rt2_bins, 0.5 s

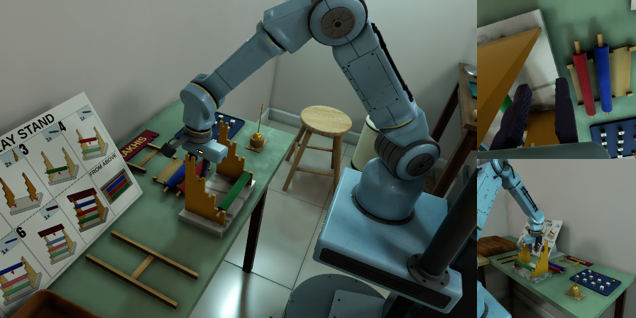R 525 207 122, 5 12 -99, 100 -5 5, 29. Base. Camera 174 840 711, 27 -75 -61, -91 -41 9

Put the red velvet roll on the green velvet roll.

0 166 93 82 107 137 142 154 128 128 128
